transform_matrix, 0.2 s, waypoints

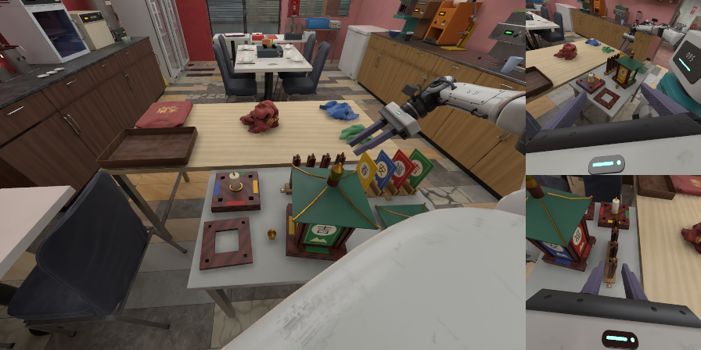R 410 -594 221, 35 58 -73, 85 -52 0, 40. L 415 236 436, 5 -90 -44, -94 -20 29, 128. Base. Head -32 45. Camera 139 -43 607, 60 -37 -71, -53 -85 0
right matrix: 0.385 0.853 0.351 0.410 0.624 -0.521 0.582 -0.594 0.679 -0.005 -0.734 0.221; gripper: 0.040
left matrix: 0.347 -0.936 0.055 0.415 -0.393 -0.198 -0.898 0.236 0.852 0.290 -0.436 0.436; gripper: 0.128
base: 0.000 0.000 0.000
head: -0.557 0.787

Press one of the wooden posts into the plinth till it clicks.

right matrix: 0.346 0.877 0.332 0.412 0.634 -0.480 0.607 -0.596 0.692 0.000 -0.722 0.208
left matrix: 0.347 -0.936 0.054 0.415 -0.393 -0.197 -0.898 0.236 0.852 0.290 -0.436 0.436
head: -0.554 0.787
